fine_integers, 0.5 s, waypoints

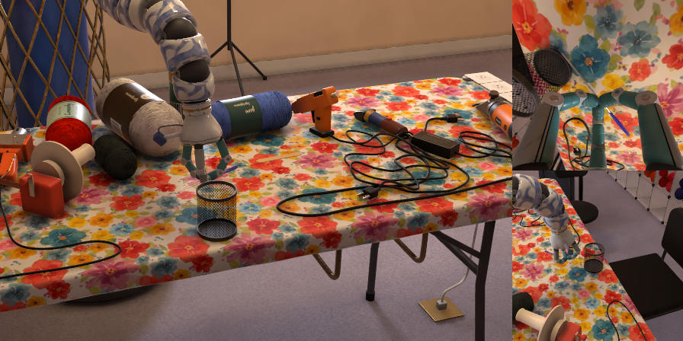R 811 -639 61, 18 -8 -98, -33 94 -14, 0, tips 0 -7 133, 9 5 131, -6 4 132. Camera 1552 -1963 846, -38 81 -45, 90 43 1
81062,-63871,6129,-5092,29306,-1662,14,0,-660,13265,918,537,13073,-553,424,13236

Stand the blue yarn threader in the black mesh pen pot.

82193,-67394,9411,-4961,29032,-4104,0,0,-355,13041,907,599,13124,-280,126,13042
